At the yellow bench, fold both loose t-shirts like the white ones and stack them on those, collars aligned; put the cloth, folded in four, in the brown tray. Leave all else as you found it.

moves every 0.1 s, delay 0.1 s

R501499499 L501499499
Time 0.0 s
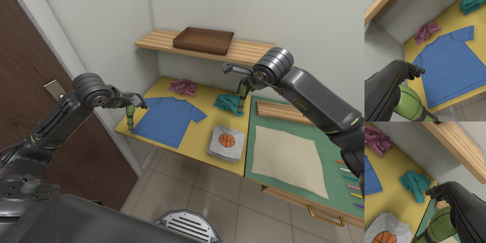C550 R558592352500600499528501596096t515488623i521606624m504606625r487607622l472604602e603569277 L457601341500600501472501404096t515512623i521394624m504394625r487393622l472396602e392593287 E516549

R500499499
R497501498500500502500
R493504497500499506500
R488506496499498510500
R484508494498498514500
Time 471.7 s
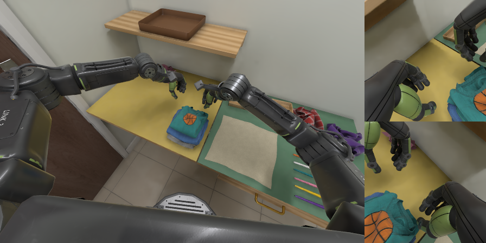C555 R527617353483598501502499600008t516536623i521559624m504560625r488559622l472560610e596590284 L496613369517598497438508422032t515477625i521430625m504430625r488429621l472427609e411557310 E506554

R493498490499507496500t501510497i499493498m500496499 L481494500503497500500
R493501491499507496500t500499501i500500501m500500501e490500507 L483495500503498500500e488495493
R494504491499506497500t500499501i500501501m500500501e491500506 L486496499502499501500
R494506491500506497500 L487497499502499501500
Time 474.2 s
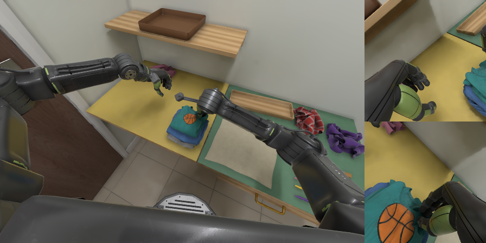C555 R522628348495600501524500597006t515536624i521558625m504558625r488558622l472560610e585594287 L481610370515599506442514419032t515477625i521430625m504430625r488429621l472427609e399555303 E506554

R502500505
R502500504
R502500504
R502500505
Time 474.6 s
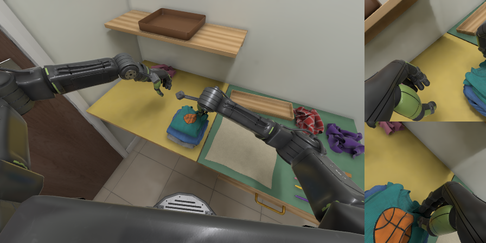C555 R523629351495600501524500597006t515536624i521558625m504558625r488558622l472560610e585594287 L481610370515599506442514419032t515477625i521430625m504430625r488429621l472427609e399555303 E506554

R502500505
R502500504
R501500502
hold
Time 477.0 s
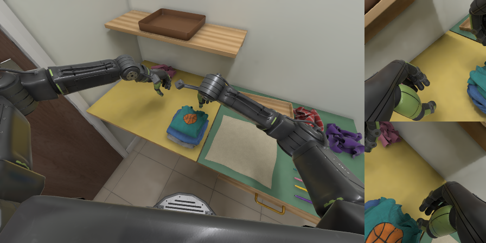C555 R522618357497600507521494598017t515531624i521563625m504563625r488563622l472565610e584588292 L480613374514599507444514418031t515476625i521430625m504430625r488430621l472428609e400556304 E506554

R492500511509495497500 L494515518502497502500
R493500511509495497500 L494516518502497501500
R492501511509495496500 L494516518502498501500
R492501512509495497500 L494516518502498501500
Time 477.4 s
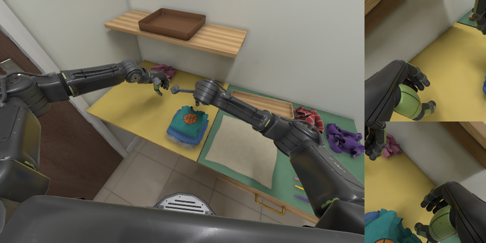C555 R519619363501598520513480597032t515524624i521571625m504571625r488571622l472573610e582589292 L477621383512599510447515417030t515476625i521430625m504431625r488430621l472428609e404560306 E506554

R493500512509496497500 L494515518502497501500
R493500511509496497500 L494515518502497502500e514508506
R492501511509495497500 L494515518503497502500e516507508
R493501510508496497500 L495514516
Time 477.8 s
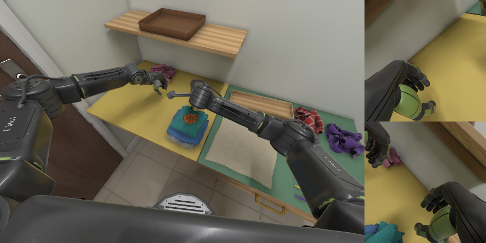C555 R515619369505594533505467594032t515523624i521571625m504571625r488571622l472573610e580589293 L474628392510599513450516415030t515476625i521430625m504431625r488430621l472428609e410564308 E506554

R497500506505498498500 L497508509501499501500
L499501503501499500500
L501498499
hold
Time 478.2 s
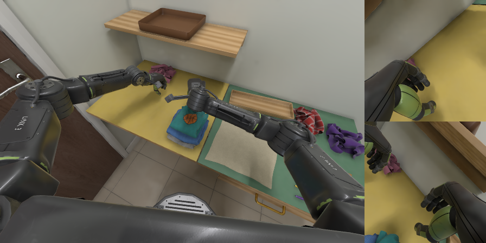C555 R513620372506591540500460592032t515523624i521571625m504571625r488571622l472573610e578590293 L472632397509598515451517414030t515476625i521430625m504431625r488430621l472428609e414566310 E506554

hold
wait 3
L502498499
hold
hold
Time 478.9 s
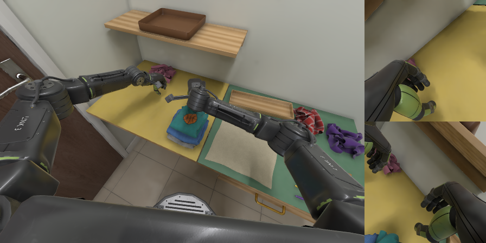C555 R513620372506591540500460592032t515523624i521571625m504571625r488571622l472573610e578590293 L472632397509598515452518414030t515476625i521430625m504431625r488430621l472428609e414566310 E506554

hold
B502502500
B510507500
R501499500 B520515501
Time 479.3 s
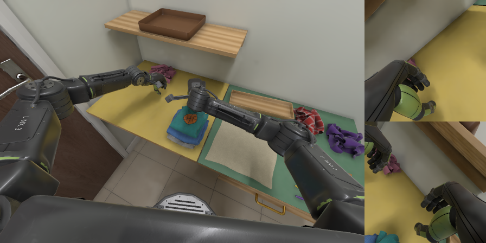C555 R513619373506591540500460591032t515523624i521571625m504571625r488571622l472573610e578590293 L472632397509598515452518414030t515476625i521430625m504431625r488430621l472428609e413566310 E506554

R499501503500500500500 B531522501
B539528501
B545533501
B549535501
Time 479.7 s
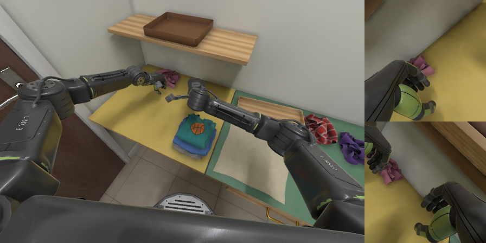C555 R513620373506591540500459591032t515523624i521571625m504571625r488571622l472573610e579590291 L472632397509598515452518414030t515476625i521430625m504431625r488430621l472428609e415566308 E506554

B550536501
B549535501
B545533501
B539529501
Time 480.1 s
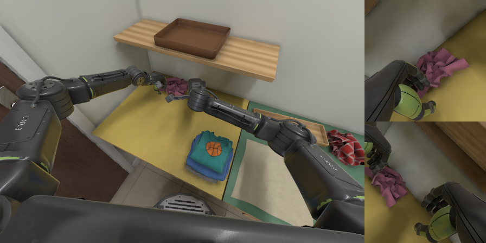C555 R514620372506591540500460591032t515523624i521571625m504571625r488571622l472573610e580590290 L473632397509598515452518414030t515476625i521430625m504431625r488430621l472428609e415566307 E506554

B532524501
B523517501
B512509501
hold
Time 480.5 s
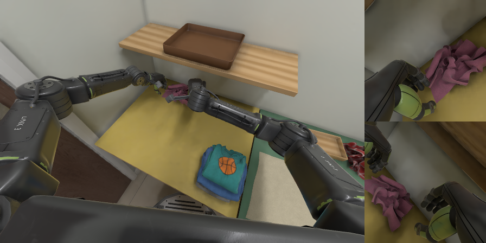C555 R514620371506591540500460592032t515523624i521571625m504571625r488571622l472573610e580590290 L473633396509598515452517414030t515476625i521430625m504431625r488430621l472428609e415566308 E506554

hold
hold
hold
hold
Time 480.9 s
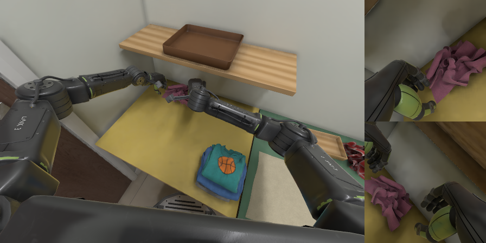C555 R514619372506591541501459591032t515523624i521571625m504571625r488571622l472573610e578590293 L472632397509598516451518414030t515476625i521430625m504431625r488430621l472428609e413566311 E506554

hold
hold
hold
hold
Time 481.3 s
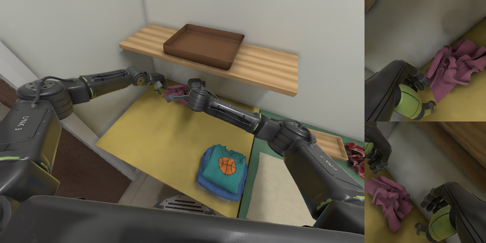C555 R513620372506591540500460591032t515523624i521571625m504571625r488571622l472573610e578590293 L473632397509598515452518414030t515476625i521430625m504431625r488430621l472428609e414566310 E506554

hold
E501495
E504480
E507464
E508462
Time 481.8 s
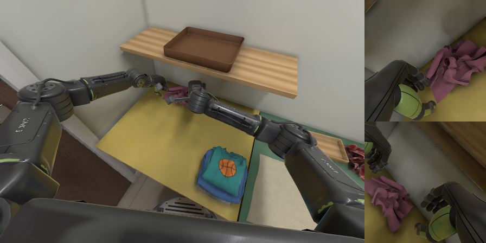C554 R514620372506591540501460591032t515523624i521571625m504571625r488571622l472573610e579590292 L473633397509598515451518415030t515476625i521430625m504431625r488430621l472428609e414567310 E506553

hold
hold
hold
hold
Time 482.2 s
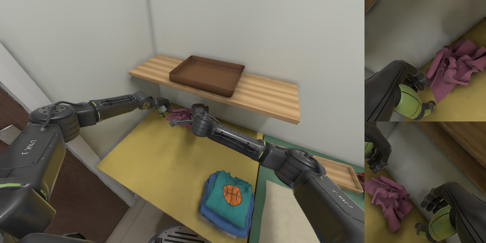C546 R518623370507591540503460591032t515523624i521571625m504571625r488571622l472573610e580593288 L478636396509598515449518416030t515476625i521430625m504431625r488430621l472428609e416570311 E508545

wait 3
R501500499 L501500498
R501506499e499507500 L501506498e502508501
R501514499e499515500 L501513499e502516501
R500517499e499519501 L501517499e501520501
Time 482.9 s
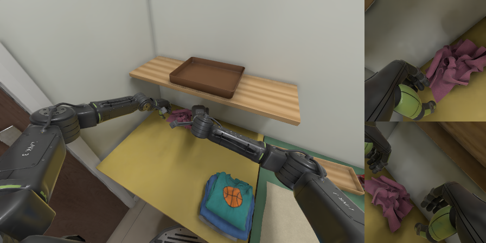C546 R518623370507591540504459591032t515523624i521571625m504571625r488571622l472573610e580594288 L478636396509598515449518416030t515476625i521430625m504431625r488430621l472428609e416570311 E508545

R500513499e500515501 L501513499e501516501
R500506499e500508501 L500506498e501509500
R501500499
hold
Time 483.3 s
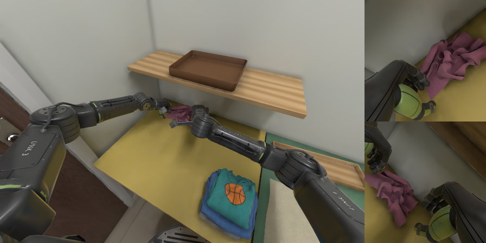C546 R518623370507591540504460591032t515523624i521571625m504571625r488571622l472573610e580593288 L478635396509598515449518416030t515476625i521430625m504431625r488430621l472428609e416569311 E508545

hold
hold
R499505503496503501500t500502500r500497500l500498500 L503500503498498501500t500497500i500501500m500501500r500501500l500502500
R497510507493506503500t501507499i500498500m500498500 L505502506497497503500t500493499i500503500m500502500
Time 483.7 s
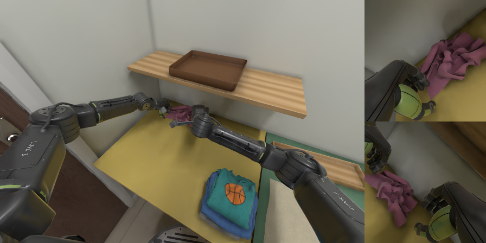C546 R518623370507592539504460592032t515523624i521571625m504571625r488571622l472573610e580593288 L478636396509599515449517416030t515476625i521431625m504431625r488430621l472428609e416570311 E508545

R495512509492508504500t500502500i500497500m500497500 L506502507496496503500t500497500i500501500m500501500l500501500
R496513509491508503500t500505500i500498500m500498500 L505502507496496503500t500501500i500501500
R496511509491507503500t500498501i500499500m500499500 L505501507497496503500
R496511509492507503500 L505501507496496503500
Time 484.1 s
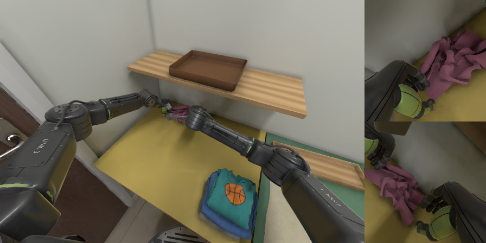C546 R516629374506596526517473595025t515528624i521568625m504568625r488568622l472571610e572593291 L480637399504600509453510412025t515473624i521432625m504432625r488431621l472430609e424570314 E508545

R497511509492508503500 L505501507496496503500
R497511509492507503500t500499500 L506502506497496503500
R498511506494505502500 L504503503498498502500
R500511502497503501500 L502503500
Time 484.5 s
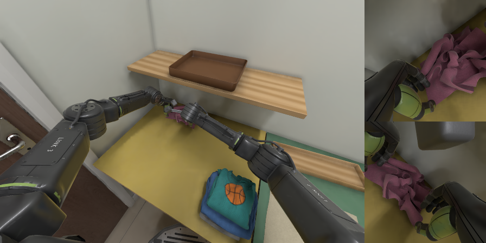C546 R514635378504599513528486595027t515526625i521568625m504568625r488568622l472571610e562592293 L482639403500600503458503409027t515474624i521432625m504432625r488431621l472430609e433571316 E508545

R500511500498502501500e494498501 L500503499
R500511500498501501500e495496502 L501503499
R501511502497501501500e493495502 L501503499
R501510501497501501500e493496502 L501503499
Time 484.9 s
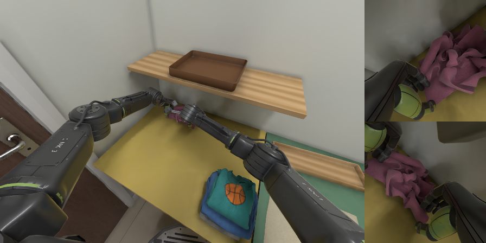C546 R514641379503600509531491595027t515526625i521568625m504568625r488568622l472571610e559591294 L482641403500600503458502409027t515474624i521432625m504432625r488431621l472430609e436572316 E508545

R501505500e496498501
Re498499501 L501499498
R501499499
hold
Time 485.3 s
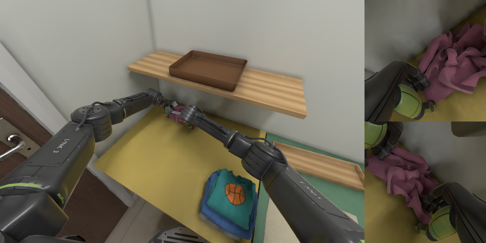C546 R514643379502600507531493595027t515526625i521568625m504568625r488568622l472571610e557590295 L482642403500600503458502409027t515474624i521432625m504432625r488431621l472430609e437573316 E508545

hold
hold
L500500498
L500502498
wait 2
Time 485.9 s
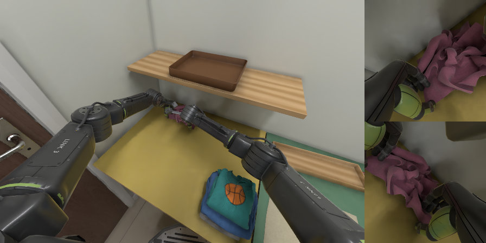C546 R514643379502600507531493595027t515526625i521568625m504568625r488568622l472571610e557590295 L482642403500600503458502409027t515474624i521432625m504432625r488431621l472430609e437573316 E508545

hold
L501499498
L501500498
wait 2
R501500499 L501501498
R500501499e498497502
R500501499
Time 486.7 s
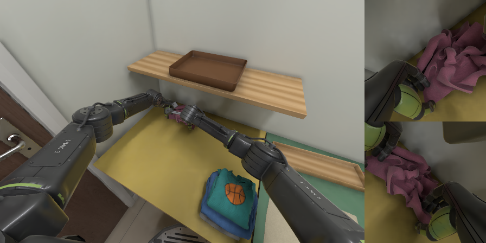C546 R514644379502600507531493595027t515526625i521568625m504568625r488568622l472571610e557590295 L482643403500600503458502409027t515474624i521432625m504432625r488431621l472430609e437574316 E508545

hold
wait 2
Rt500506500i500496500m500495500r500494500l500495500 Lt500495500i500505500m500505500r500504500l500505500
L501501499
Ri500496500m500495500r500494500l500495499 Li500505500m500505500r500504500l500505500
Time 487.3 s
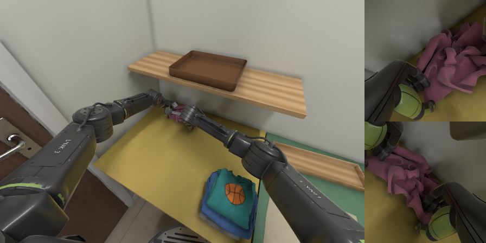C546 R514644379502600507531493595026t515527625i521567625m504567625r488567622l472570610e557589295 L482643403500600503458502409026t515474624i521433625m504433625r488432621l472430609e437574316 E508545

Rt500505500i500496500m500495500r500494500l500494499 Lt500494500i500505500m500505500r500504500l500505500
Rt500505500i500496500m500495500r500494500l500494500 Li500505500m500505500r500504500l500505500
Rt500505500i500496500m500495500r500494500 Lt501494500i500505500m500505500r500504500l501505500
Rt500505500i500496500m500495500r500494499l500495500 Lt501493500i500505500m500505500r500504500l501505500
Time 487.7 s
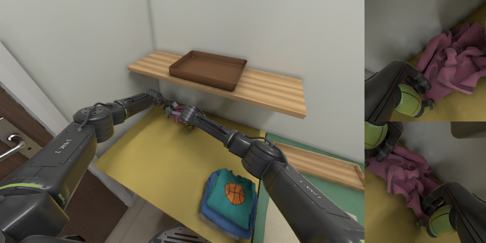C546 R514644380502600507531493595012t515534625i521562625m504560625r488559622l472562609e557589295 L482643404500600503458502409015t514470625i521440625m504440625r488438621l472438609e438574316 E508545

Rt500505500i500496500m500495500r500494499l500494500 Lt501493499i500505500m500505500r500504500l500505500
Rt500505500i500495500m500495500r500494500l500494500 Lt500492499i500506500m500506500r500504500l500505500
Rt500505500i500495500m500494500r500495500l501495500 Lt500492499i500506500m500506500r500504500l500505500
Rt500506500i500495500m500494500r500495500l501494500 Li500506499m500506500r500504500l500505500
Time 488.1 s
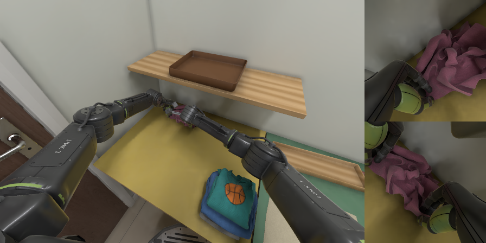C546 R514644380502600507531493595001t515540625i521557625m504554626r487552621l472556609e557589295 L482643404500600503458502409004t515465625i521446626m504446626r488442621l472444609e438574316 E508545

Rt500507499i500494500m500494499l500495500 Lt500494500i500506499m500506500r500504500l500505500
Rt500504499i500493499m500494499l500496500 Lt500493500r500504500l500504500
Rt500503498i500491498 Lt501492499r500504500
Rt500510497i500494498m500495498 Li500501500r500506500
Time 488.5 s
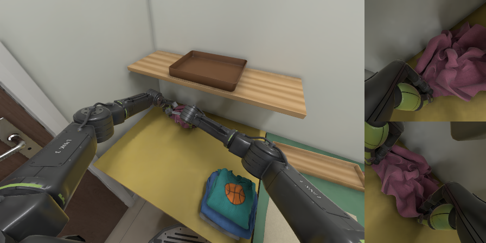C546 R514644380502600507531493595000t515539626i521555627m504552627r487547622l472549609e557589295 L482642404500600503458502409000t514461626i521451625m503453626r488447621l472450609e438574316 E508545

Rt501517495i499493497m501495497 Lt501490496i499504498m501502498
Rt501523493i499491496m501494496 Lt502485494i499507497m501504497
Lt502482493i499510496m501504497
hold
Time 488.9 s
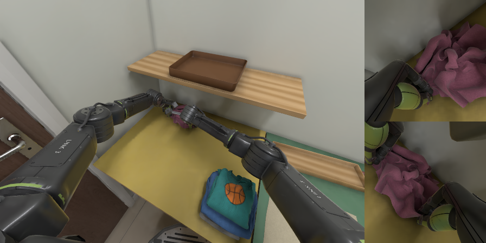C546 R514644380502600507531493595000t515537626i521551626m504551627r487547621l472549609e557589295 L482643404500600503458502409000t514458625i521450625m504454625r488453621l472451609e438574316 E508545

Rt501523492 Lt502484494
L501501499
hold
hold
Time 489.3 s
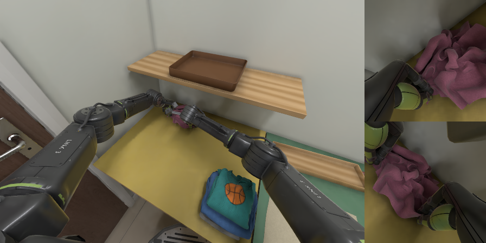C546 R514644380502600507531493595000t515538626i522551626m504551627r487547621l472549609e557589295 L482643404500600503458503409000t515457624i522450626m504454625r488453621l472451609e438574316 E508545

L500501499
hold
L501501499
hold
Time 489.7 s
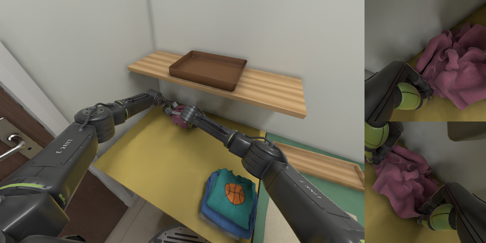C546 R514644380502600507531493595000t515538626i522551626m504551627r487547621l472549609e557589295 L482643404500600503458503409000t515457624i522450626m504454625r488453621l472451609e439574316 E508545

hold
hold
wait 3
R502497497 L499498498501500500500
R504494495501500500500 L498495496502500500500
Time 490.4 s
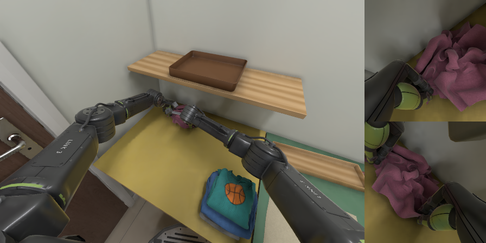C546 R514644379502600507531493595000t515538626i522551626m504551627r487547621l472549609e557589295 L483643404500600503458503409000t515457624i522450626m504453625r488453621l472451609e439574316 E508545

R504492495502500500500 L498492495502500499500
R504491494502500499500 L499490495502500499500
R504491494 L499490495502500499500
R503492494501500500500 L499491496
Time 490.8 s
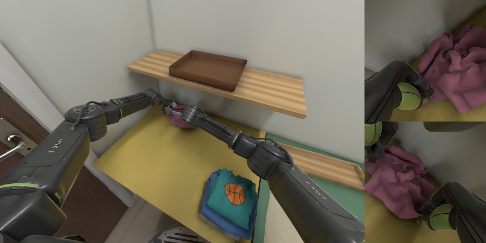C546 R516641377503600509531491594000t515538626i522551626m504551627r487547621l472549609e561590295 L482640403501600506458506409000t515457624i522450626m504453625r488453621l472451609e433572315 E508545

L499494497501500500500
hold
R501499499 Lt500499499i499501499m500497500r500496500l500497500
Lt500499500
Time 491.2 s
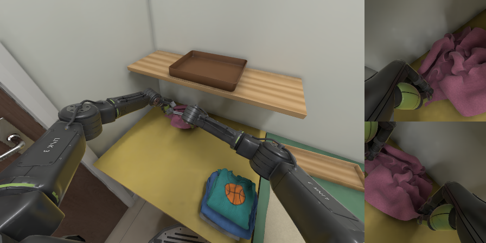C546 R516639376503599510531490594000t515538626i522551626m504551627r487547621l472549609e563590294 L481638402501600507458507409000t515457624i522450626m504453625r488453621l472451609e430571315 E508545

Li499500499m500497500
Lt500496499i500502499m500499500
hold
hold
Li499504499
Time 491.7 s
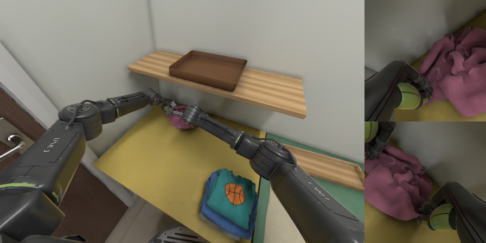C546 R516639376503600509531490594000t515538626i522551626m504551627r487547621l472549609e563590294 L481638402501600507458507409000t515457624i522447626m504450625r488449621l472448609e430571315 E508545

hold
hold
Li500503499
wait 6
Lt500498499
hold
hold
Lt500497498
hold
hold
hold
R501498497 B502501500
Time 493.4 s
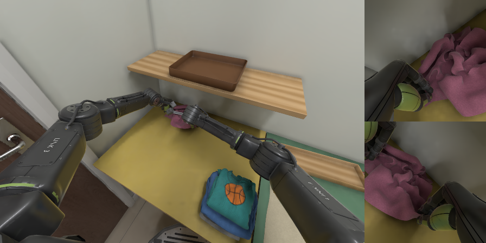C546 R516639376503600509531490594000t515538626i522551626m504551627r487547621l472549609e563590294 L481639402501600507458507409000t515457623i522448626m504450625r488449621l472448609e430571315 E508545

R502498493 B505502500
R503500491 B508503500
R504500490 B511504500
R504499489 L501499499 B511504500
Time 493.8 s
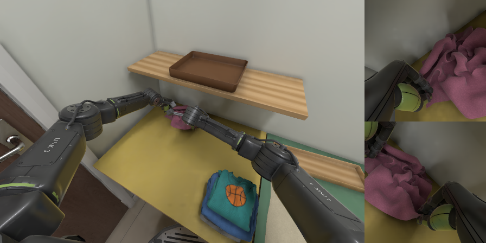C546 R517639374503599510531490594000t515538626i522551626m504551627r487547621l472549609e565591294 L481638402501600507458507409000t515457623i522448626m504450625r488449621l472448609e431571316 E508545

R503499489 B510504500
R502499491 B507503500
R501498494
hold
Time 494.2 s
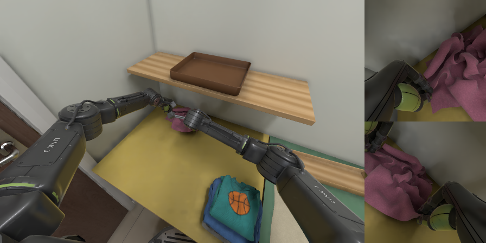C546 R518640370503599509531490594000t515538626i522551626m504551627r487547621l472549609e569592292 L481639402501600507458507409000t515457623i522448626m504450625r488449621l472448609e430571315 E508545

R502498498
hold
hold
hold
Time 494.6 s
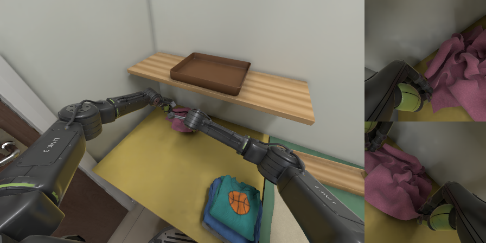C546 R518639370503599510531490594000t515538626i522551626m504551627r487547621l472549609e569592292 L481638402501600507458507409000t515457623i522448626m504450625r488449621l472448609e430571315 E508545

hold
hold
Lt500497499l500499500
L501499498499500501500t500504501i500496501m500494501r500494501l499494501
L502499497t500515501i500490500m499482502r500489500l499488501
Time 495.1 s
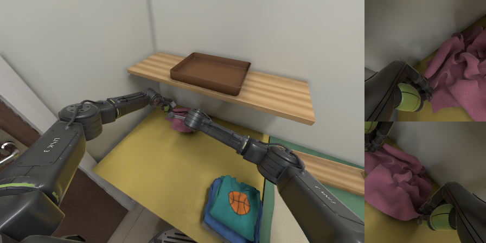C546 R518639370503600509531490594000t515538626i522551626m504551627r487547621l472549609e569592292 L481639402501600507458507409000t515457623i522448626m504450625r488449621l472447609e430571315 E508545

L503499497499500500500t500522501i501479501m500480501r500480500l500481500
L501499498499501500500t500518500i499484500m500486499
L501499498499501501500i499489500m500492499r500491500
L501499498499500501500t500503500i499497499r500496500l501496499
